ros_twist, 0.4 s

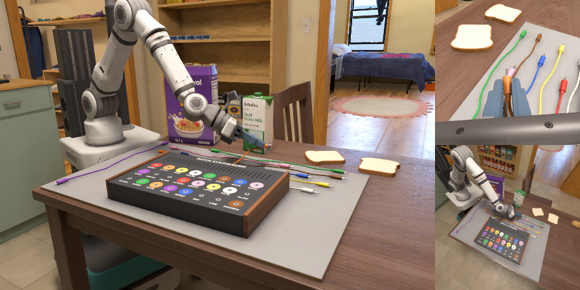R 708 221 81, 63 59 -50, 73 -67 13, 10. Base. Camera 1381 -497 392, -74 61 -30, 64 77 -3

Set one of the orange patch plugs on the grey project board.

twist: {linear: {x: 0.068, y: -0.004, z: -0.084}, angular: {x: -0.05, y: 0.51, z: -0.92}}
gripper: {position: 0.001}
cmd_vel: {linear: {x: 0.000, y: 0.000}, angular: {z: 0.000}}
